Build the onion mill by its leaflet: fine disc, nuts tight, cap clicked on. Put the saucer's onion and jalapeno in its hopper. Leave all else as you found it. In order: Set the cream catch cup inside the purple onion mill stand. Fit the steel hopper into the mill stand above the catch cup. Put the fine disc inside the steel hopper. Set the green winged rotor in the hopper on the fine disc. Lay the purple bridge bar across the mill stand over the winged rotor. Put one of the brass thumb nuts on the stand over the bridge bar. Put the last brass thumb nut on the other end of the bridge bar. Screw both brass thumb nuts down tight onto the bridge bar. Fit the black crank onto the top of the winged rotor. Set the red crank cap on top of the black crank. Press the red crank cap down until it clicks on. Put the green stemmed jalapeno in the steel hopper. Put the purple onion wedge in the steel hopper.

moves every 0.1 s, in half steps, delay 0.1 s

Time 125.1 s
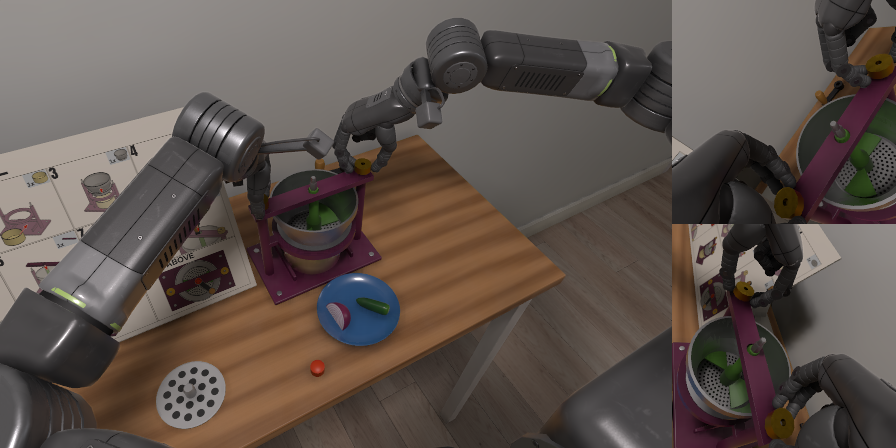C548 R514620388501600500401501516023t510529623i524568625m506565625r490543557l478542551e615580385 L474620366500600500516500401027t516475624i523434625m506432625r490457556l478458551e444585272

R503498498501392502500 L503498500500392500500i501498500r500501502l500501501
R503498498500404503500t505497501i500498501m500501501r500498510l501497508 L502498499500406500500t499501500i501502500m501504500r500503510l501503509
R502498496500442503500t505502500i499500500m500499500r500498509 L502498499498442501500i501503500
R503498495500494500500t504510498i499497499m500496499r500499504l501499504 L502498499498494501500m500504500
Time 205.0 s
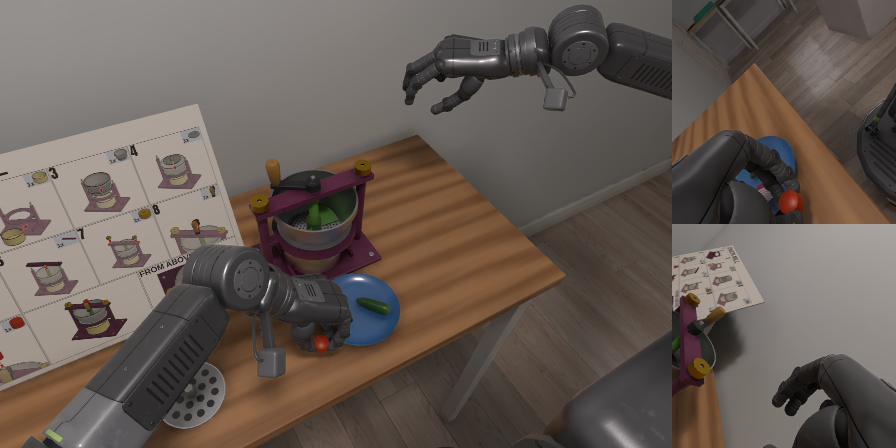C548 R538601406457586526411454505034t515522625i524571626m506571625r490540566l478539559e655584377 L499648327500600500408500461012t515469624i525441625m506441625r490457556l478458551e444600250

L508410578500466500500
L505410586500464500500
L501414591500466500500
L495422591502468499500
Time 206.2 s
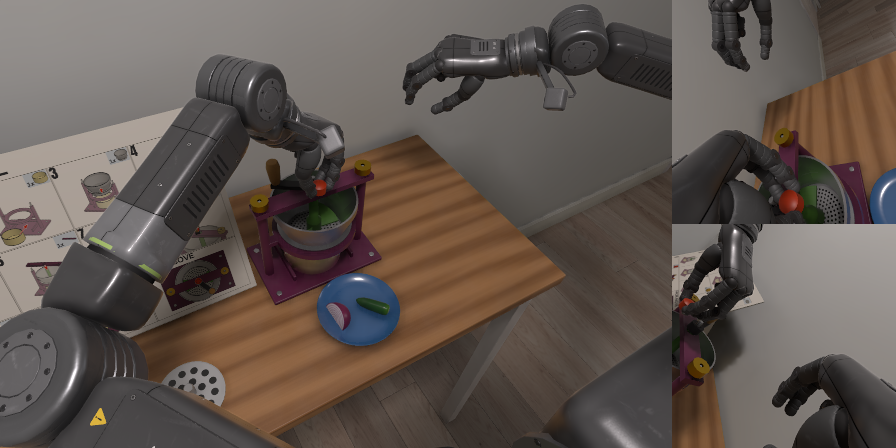C548 R538601406457586526411454505034t515522625i524571626m506571625r490540566l478539559e655584377 L496613369501600500440500420012t515469624i525441625m506441625r490457556l478458551e450586285

L494490528502490499500
L497504515502494499500
L498514504
L500514500
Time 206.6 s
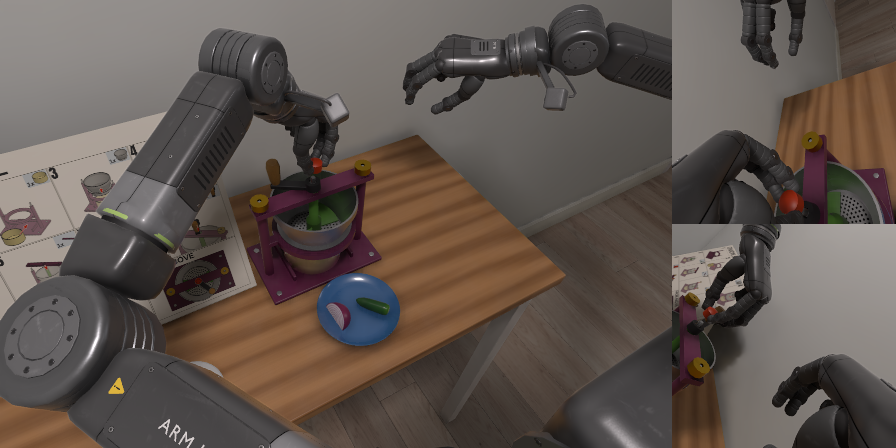C548 R538601407457586526411454505034t515522625i524571626m506571625r490540566l478539559e655584377 L494610378501600500448500415013t515469624i524441625m506441625r490457556l478458551e452585289

L500508497501500502500
hold
hold
hold
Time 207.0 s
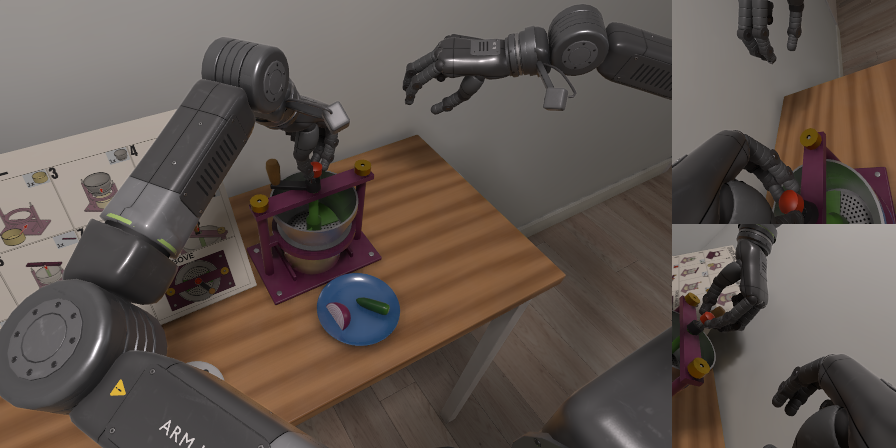C548 R538601406457586526411454505034t515522625i524571626m506571625r490540566l478539559e655584377 L494612378500600500448500414013t515469624i524441625m506441625r490457556l478458551e452586289

hold
hold
L498498497
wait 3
L500500497
L498500497499500496500
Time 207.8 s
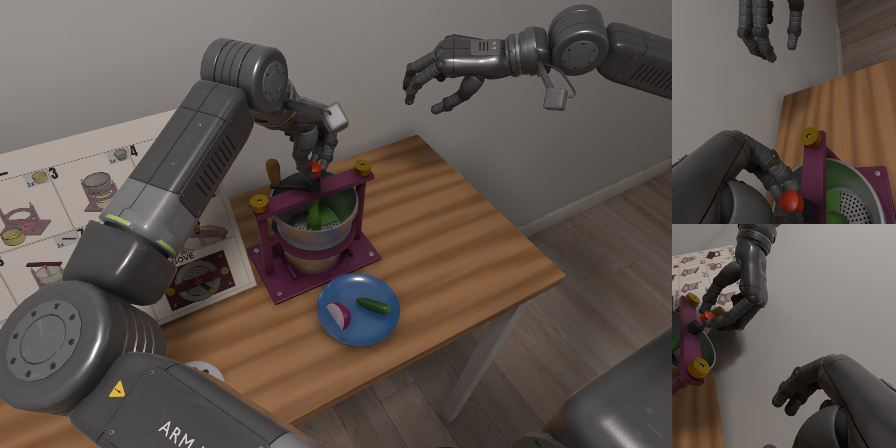C548 R538601406457586526411454505034t515522625i524571626m506571625r490540566l478539559e655584377 L494612378500600500448500414013t515469624i524441625m506441625r490457556l478458551e452586289

L496502495498500491500
L493504495498500491500
L496508495499500493500
L499510496
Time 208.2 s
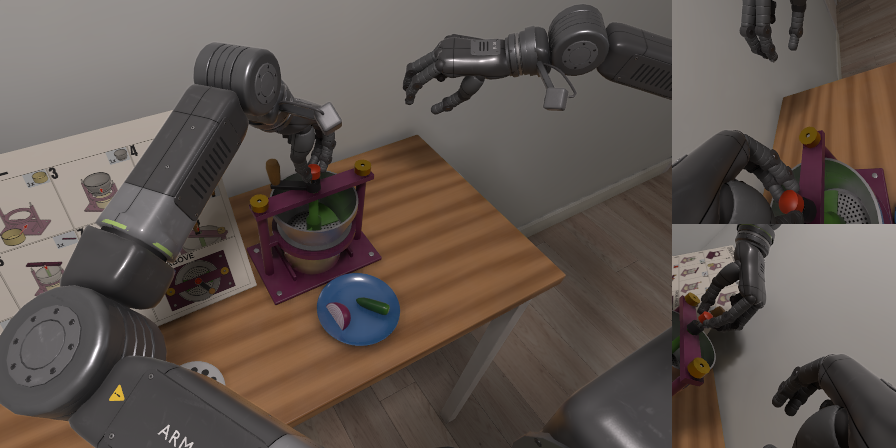C548 R538601406457586526411454505034t515522625i524571626m506571625r490540566l478539559e655584377 L494613377504600499448501414013t515469624i524441625m506441625r490457556l478458551e452587288

L500510497
L500510497
L500506497
hold
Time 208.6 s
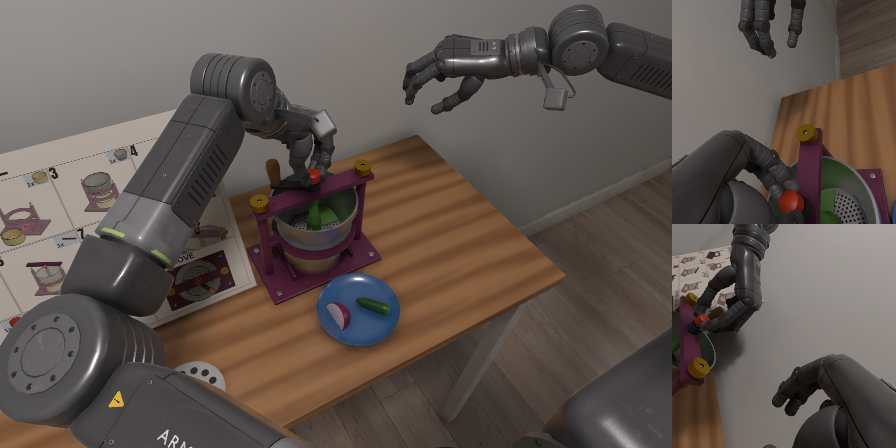C548 R538601406457586526411454505034t515522625i524571626m506571625r490540566l478539559e655584377 L493615377506600499448502414012t515469624i524441625m506441625r490457556l478458551e452589288

hold
L499498498500502500500t501487497i498510497m500503499
Lt500495499i499504499m500501500
L500498497500504500500t500501500i500500499m500499500
Li500499500
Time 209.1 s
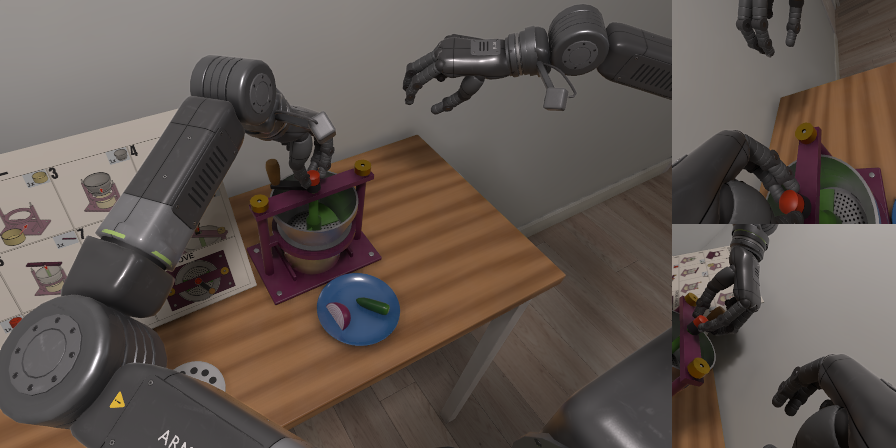C548 R538601406457586526411454505034t515522625i524571626m506571625r490540566l478539559e655584377 L493616377506600499448502415013t515469624i524441626m506441625r490457556l478458551e452589288

L500498497502500499500t500501500i500498500m500498500
L499494498505498496500t500502500i500498500m500498500e495496491
L499486496512492493500t500504500i500495500m500495500r500500501
L498478494518486488500t500506500i500491500m500491500r500501502l500501501
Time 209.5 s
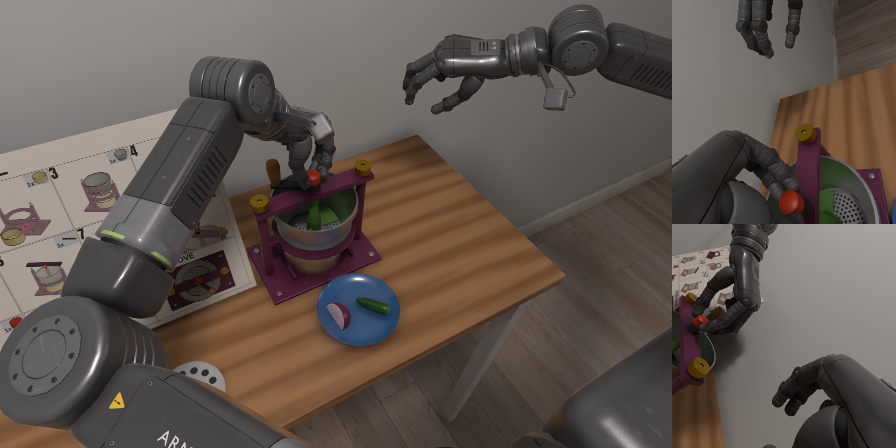C548 R538601407457586526411454505034t515522625i524571626m506571625r490540566l478539559e655584377 L494616377507600500447504415018t515472624i524438626m506439625r490457556l478458551e451589287

L497474492523482484500t500504500i500493500m500493500r500502506l501502505
L497472492525480483500t500501500r500501504l501501504
L498476494523482484500r500501506l501501506
L498482494520486487500r500501505
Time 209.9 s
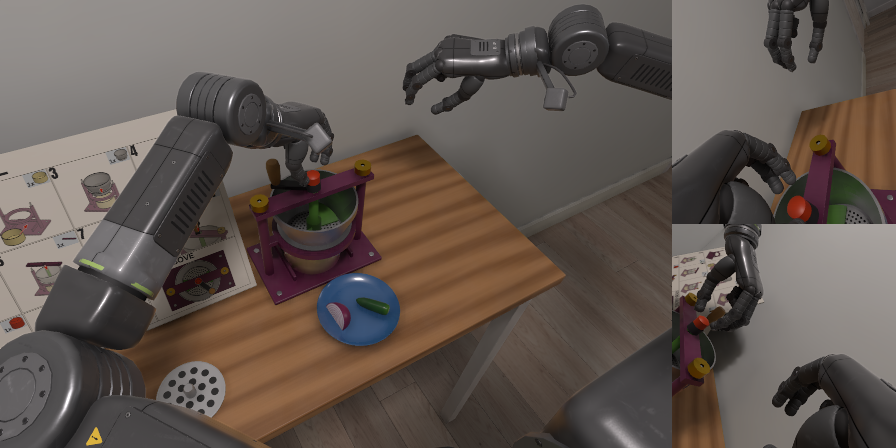C548 R538601406457586526411454505034t515522625i524571626m506571625r490540566l478539559e655584377 L493611377515598515457520412031t515476624i524430626m506431625r490459560l478460555e448591280

L499494496514490492500l501501503
L496500495511492494500r500500502l500500501
L499502496l500500501
hold
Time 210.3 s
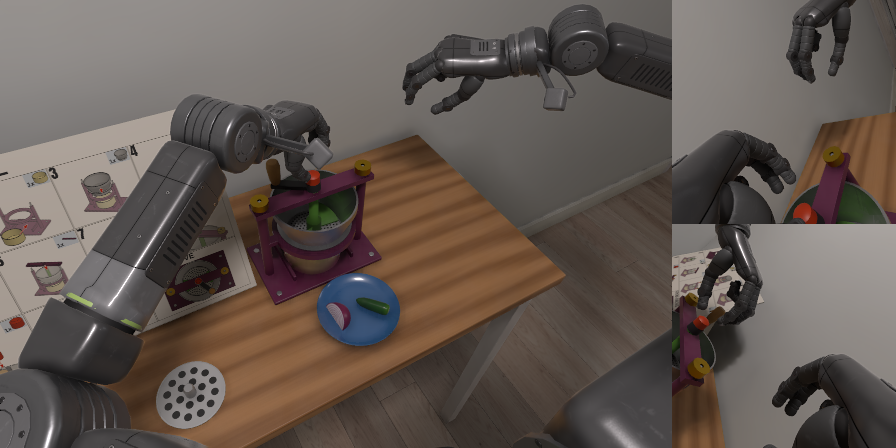C548 R538601406457586526411454505034t515522625i524571626m506571625r490540566l478539559e655584377 L493609377520594526466532411031t515476624i524430626m506431625r490460565l479461559e446594274

hold
hold
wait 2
Lt515494500i500490501m500495502r500500501
Lt539476493i502465497m500478504r500500517l500501506
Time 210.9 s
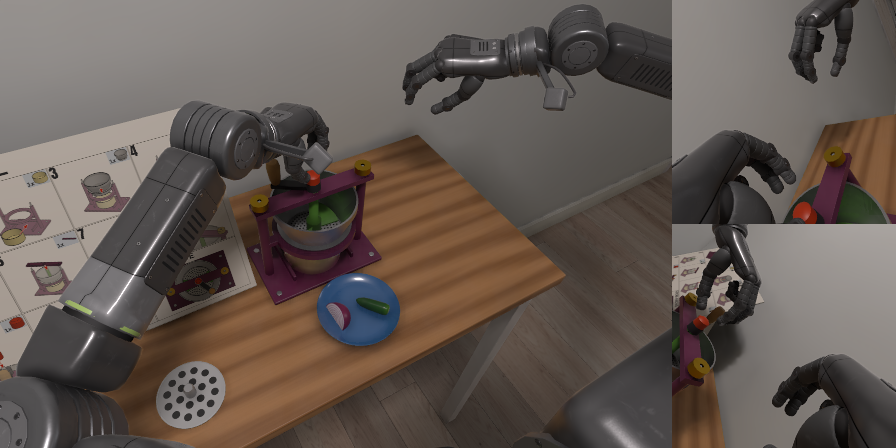C548 R538601406457586526411454505034t515522625i524571626m506571625r490540566l478539559e655584377 L493610377520594528467533411031t515476624i524429626m506430625r490460566l478461559e446594273

Lt549457478i503441482m500446497r497473548l496492530
Lt534443462i502445474m499432482r493422545l487458543
Lt501442456i500467478m498447476r493403513l480424521
Lt489463471i500485486m498477485r496428482l483432496
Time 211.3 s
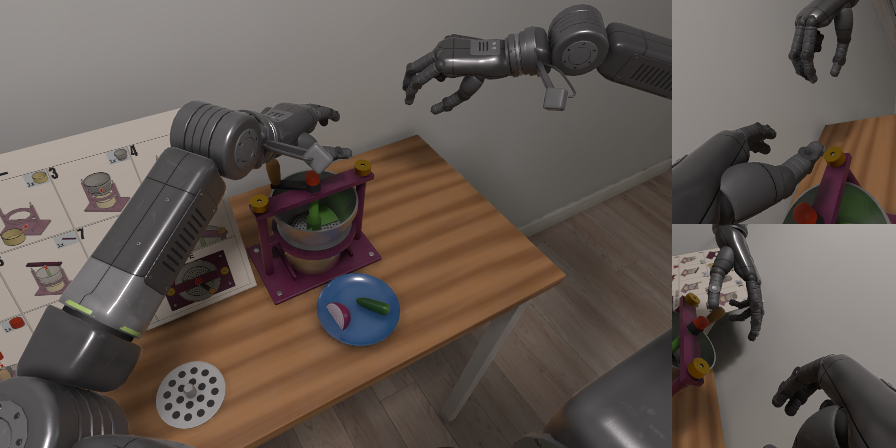C548 R538601406457586526411454505034t515522625i524571626m506571625r490540566l478539559e655584377 L493610377520594528467533411043t571424595i527366606m506365618r485407621l468436602e446594273

Lt489484488i500496496m499491491r500478488l495465486
Lt496499501i496509509m500504503r501497497l501489492
Lt498513509i490539526m499540519r501521512l502502502
Lt490527513i491571527m500588506r504571509l507539514
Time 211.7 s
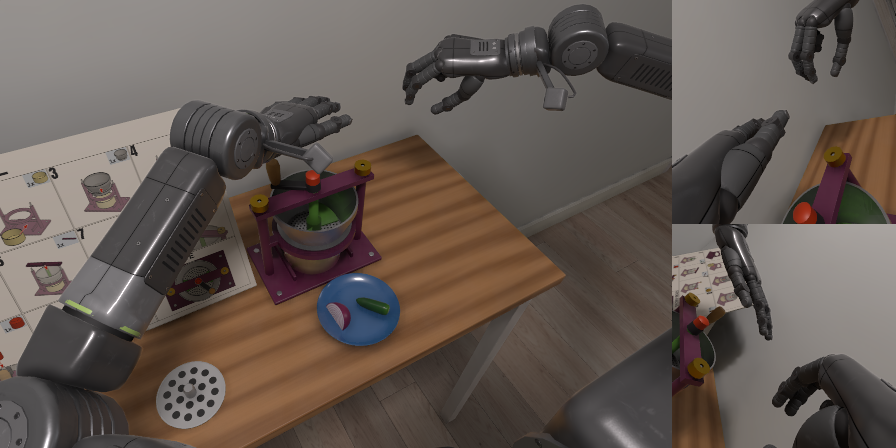C548 R538601406457586526411454505034t515522625i524571626m506571625r490540566l478539559e655584377 L493610377520594528467533412024t558399577i524365606m504355610r483364605l460382590e446594273

Lt479539508i495574514m502591467r506592474l515573496
Lt467545495i500554500m503556449r506566449l515567466
Lt477531494r502523457l504535461
Lt487514495i501508498r501502482
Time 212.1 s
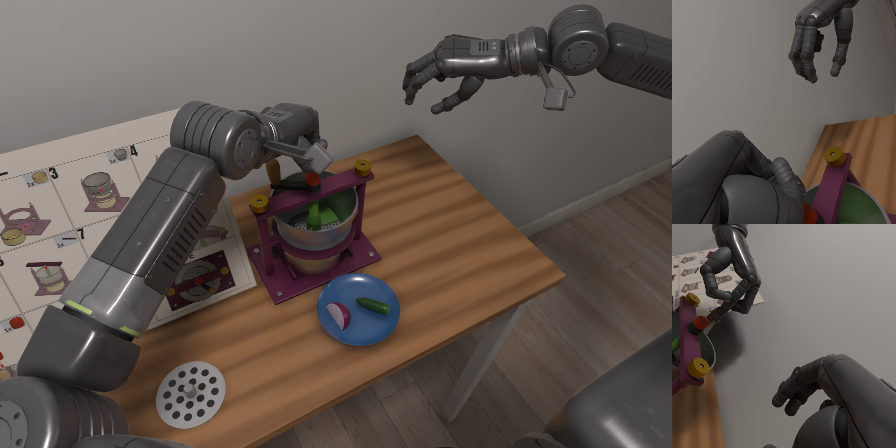C548 R538601406457586526411454505034t515522625i524571626m506571625r490540566l478539559e655584377 L493610377520594528467533411000t531446585i517448626m506455581r490460576l473460576e446594273

Lt494504498i501503499r500500495l503500491
L500500500l502500495
L500510500t498502499
L500520500
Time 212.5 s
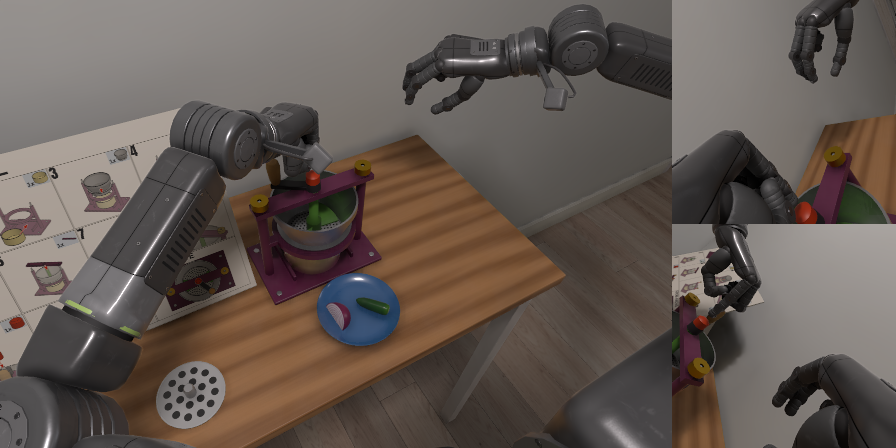C548 R538601406457586526411454505034t515522625i524571626m506571625r490540566l478539559e655584377 L493610377520594528467533411000t523455581i518452624m506456575r490460566l478461560e446594273

L500522500t499501499
L500518500
L500518497i500502500
L500522497
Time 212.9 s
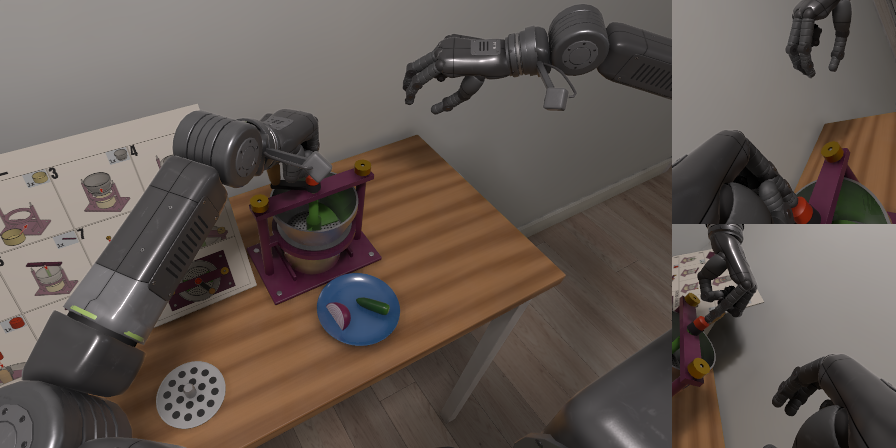C548 R538601406457586526411454505034t515522625i524571626m506571625r490540566l478539559e655584377 L493613377520594528467534412000t521456580i518452625m506456575r490460566l478461560e446596273

L499526498i500501500
L499530498i499500500
L499536498
L498540497
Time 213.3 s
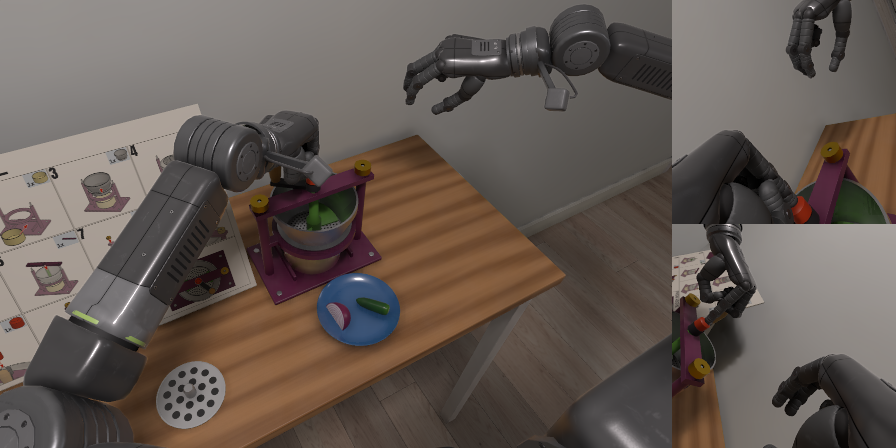C548 R538601406457586526411454504034t515522625i524571626m506571625r490540566l478539559e655584377 L493613377521593530467535412000t521456580i517451625m506456575r490460566l478461560e447596273

L499544498
L497544500
L497546500i500503499
L497548500
hold
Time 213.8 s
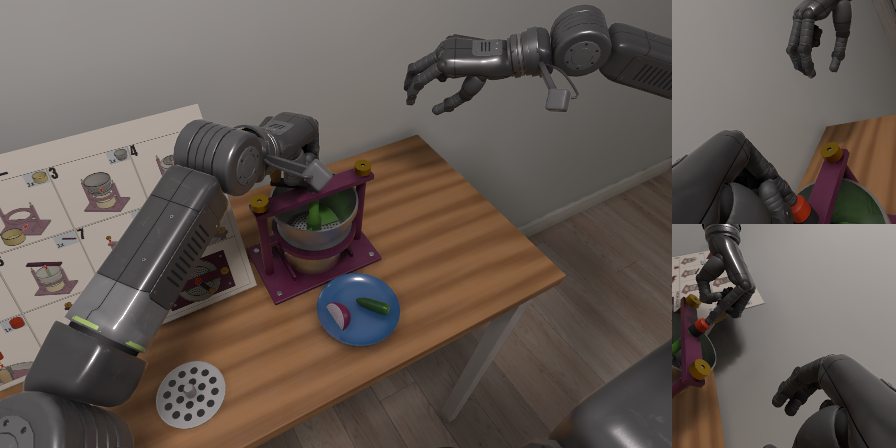C548 R538601406457586526411454504034t515522625i524571626m506571625r490540566l478539559e655584377 L493613377521593531467537413000t521456580i517450625m506456575r490460566l478461560e447597272

L498550501i500504499
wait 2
L497550500
Li500504499
hold
Li500503499
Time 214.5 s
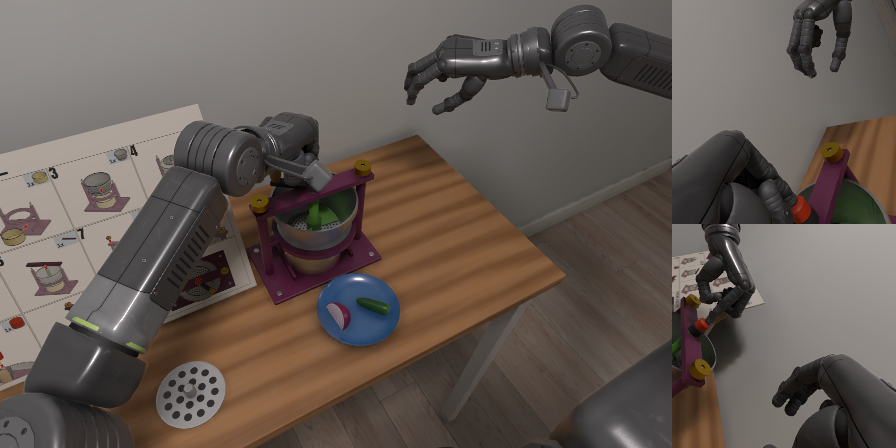C548 R538601406457586526411454504034t515522625i524571626m506571625r490540566l478539559e655584377 L493613377521593532467537413000t521456580i517451625m507456575r490460566l478461560e447597272

Li501505498
hold
Li501506498
L497554500i500504499
L497556500i501506498
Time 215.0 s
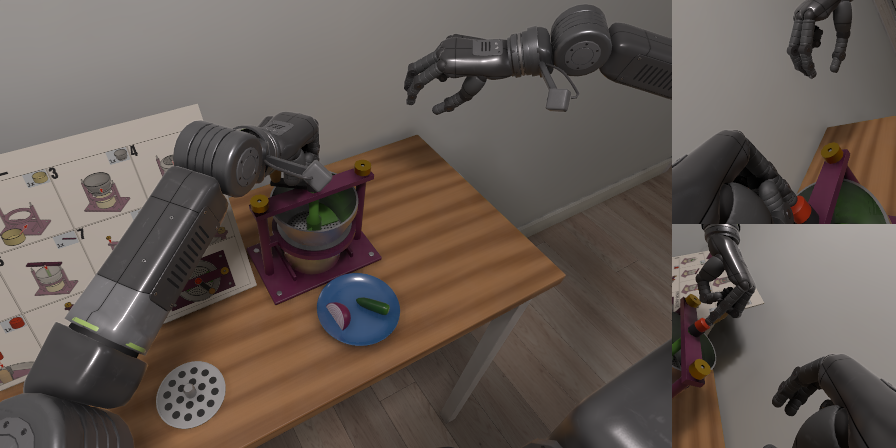C548 R538601406457586526411454504034t515522625i524571626m506571625r490540566l478539559e655584377 L493613377521593532467537413000t521456580i517451625m507456575r490460566l478461560e447597272

L497556500
hold
L497550500
L497538500
L497520500
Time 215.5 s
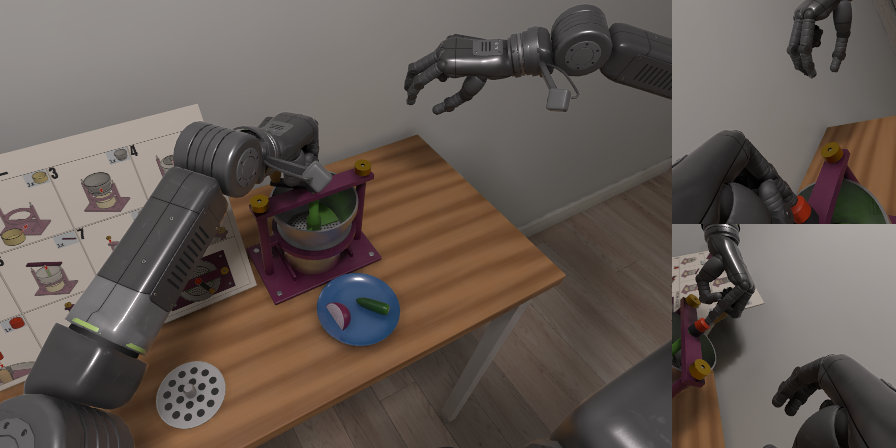C548 R538601406457586526411454504034t515522625i524571626m506571625r490540566l478539559e655584377 L493613377521593532467537413000t521456580i517451625m507456575r490460566l478461560e447597272

L498498501
L500480500i501505498
L499464498
L500462497
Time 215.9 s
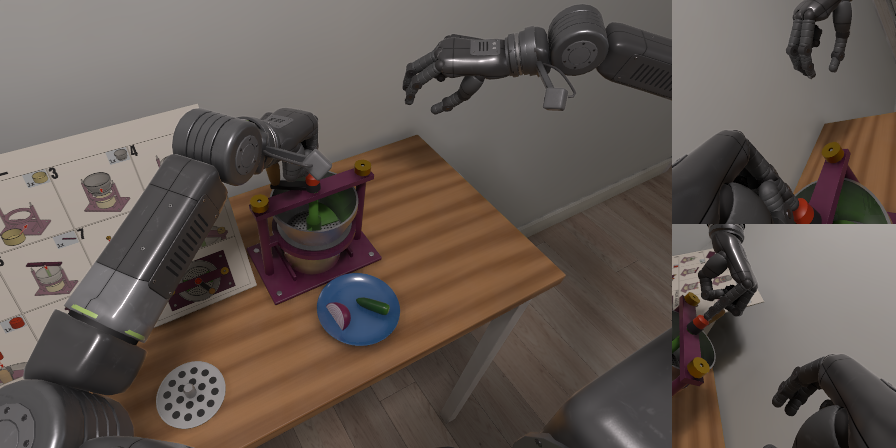C548 R538601407457587526411454505034t515522625i524571626m506571625r490540566l478539559e655584377 L493611378520594528467533412000t521456580i518456623m507456575r490460566l478461560e447596273

L502476496i500499500
L502492496
hold
Li500498501
hold
